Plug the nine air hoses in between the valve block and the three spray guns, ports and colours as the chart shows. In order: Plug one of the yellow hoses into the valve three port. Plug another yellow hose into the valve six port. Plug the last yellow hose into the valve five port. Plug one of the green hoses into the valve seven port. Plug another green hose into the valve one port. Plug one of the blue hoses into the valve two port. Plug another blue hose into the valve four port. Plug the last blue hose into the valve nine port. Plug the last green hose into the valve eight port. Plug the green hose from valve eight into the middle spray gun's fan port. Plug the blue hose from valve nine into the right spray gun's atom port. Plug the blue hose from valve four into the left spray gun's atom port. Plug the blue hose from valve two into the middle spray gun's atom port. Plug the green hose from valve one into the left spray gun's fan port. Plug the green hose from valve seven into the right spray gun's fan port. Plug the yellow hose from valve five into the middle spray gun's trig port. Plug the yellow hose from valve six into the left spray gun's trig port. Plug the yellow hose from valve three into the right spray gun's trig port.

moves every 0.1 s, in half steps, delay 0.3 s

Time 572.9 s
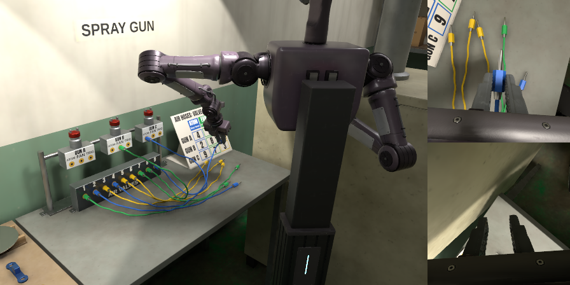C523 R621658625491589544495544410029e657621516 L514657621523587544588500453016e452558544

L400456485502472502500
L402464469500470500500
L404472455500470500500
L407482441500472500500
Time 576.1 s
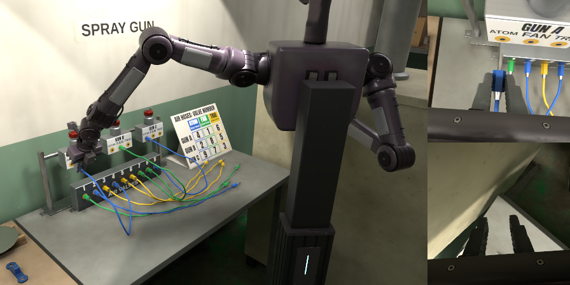C523 R621658625491589544495544410029e656621516 L381655541462587532565500576016e459537520

hold
L498498504
L494496508
L494496508
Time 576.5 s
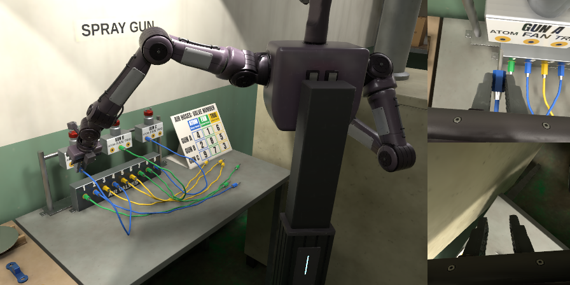C523 R621658624491589544495544410029e656621516 L381655541462587532565500576016e459538520

L494498508
L492498508
L490498510
L490498510
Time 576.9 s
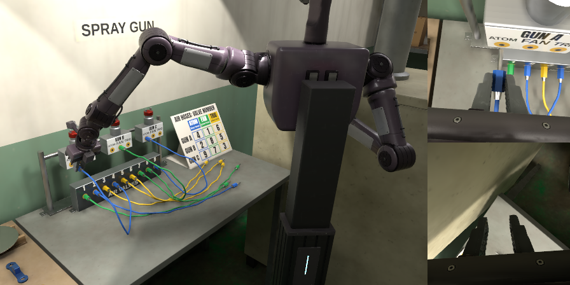C523 R621658624491589544495544410029e656621516 L379655543462587532565500576016e459538521

L490498510
L488498512
L484498514
L478498518
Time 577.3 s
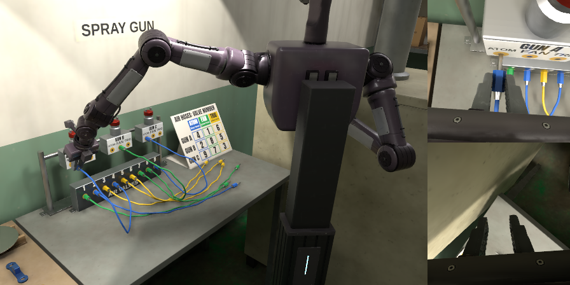C523 R621658624491589544495544410029e656621516 L376655545462587532565500576016e458540522

L476500520502500502500
L474500522
L470500526
L470500524
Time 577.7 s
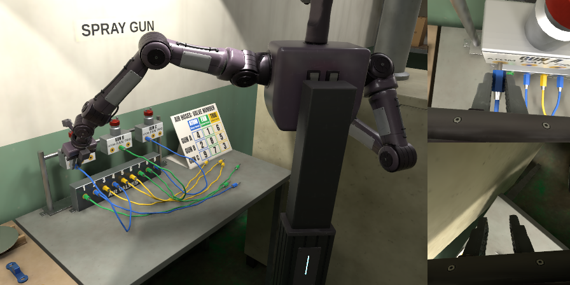C523 R621658624491589544495544410029e656621516 L374655547463587532565500576016e457542524

L478500518
L478498518
hold
L484498512
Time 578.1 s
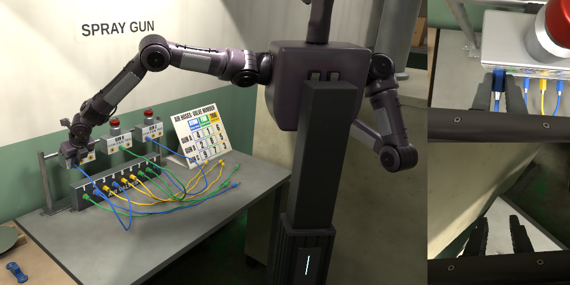C523 R621658624490589544495544410029e657621516 L372655549464588532565499576016e456544525

L492498506
L498498502
L504498498
L506498498
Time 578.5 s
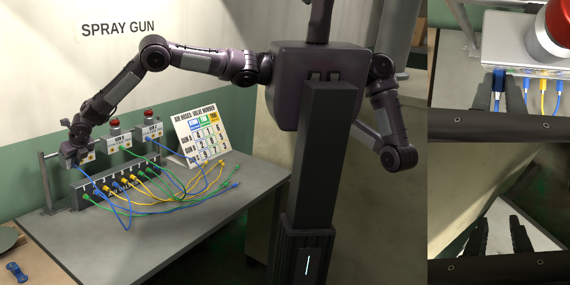C523 R621658624491589545495544410029e657621516 L372655549464588532565499576016e456544525

hold
hold
L506498498500502500512
hold
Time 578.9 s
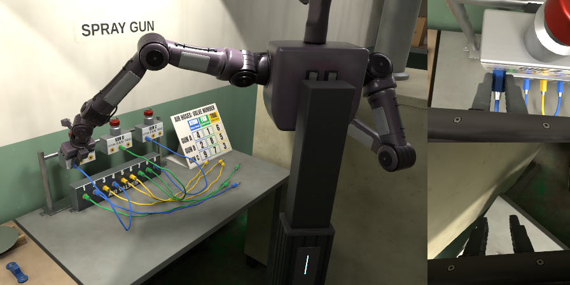C523 R620658625491589544495544410029e656621516 L372655549462587533565500576016e456543524

hold
L506498498500500500500
hold
hold
L504494496
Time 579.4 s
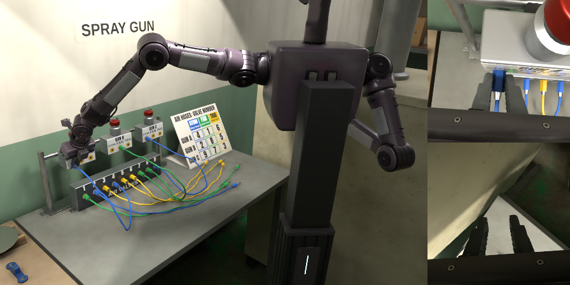C523 R621658625491589544495544410029e656621516 L372655549462587533565500576016e456543524

L510486490
L522474482
L536456470e520452484
L552444464
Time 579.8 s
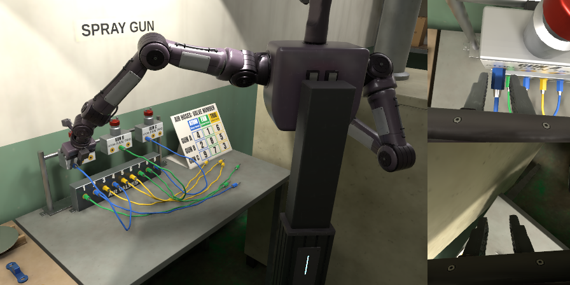C523 R621658624491589544495544410029e656621516 L373655548462587533565500576028e457542524

L570440475500506500500
L584444497500512500500
L588464533502520500500
L587486563502524498500
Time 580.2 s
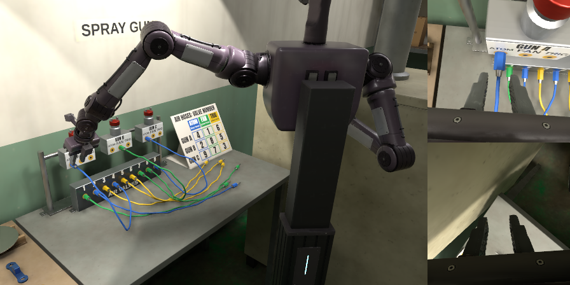C523 R621658625491589544495544410029e656621516 L380647543462587532565500576028e462532520

L585498577500526498500
L583500577500526500500
L585500577500526500500
L587498577500526500500e504480520
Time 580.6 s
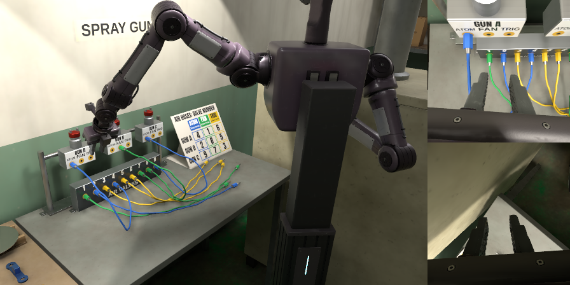C523 R621658624491589544495544410029e656621516 L396639546465586537573500568028e469519518

L587496575500526500500
L585498575500526498500
L585500575500526498500
L585500575500526500500
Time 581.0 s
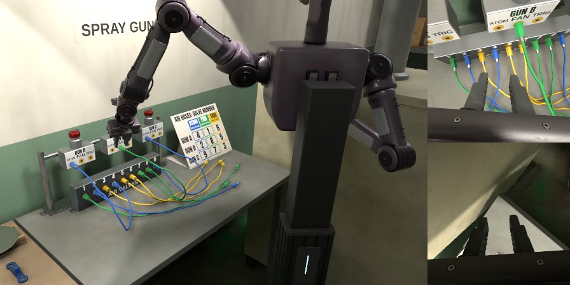C523 R621658625491589544495544410029e656621516 L414639564473587542585500553028e472513521

L585498575502526500500
L585498575502526500500
L585498575500526500500
L585498573500524500500
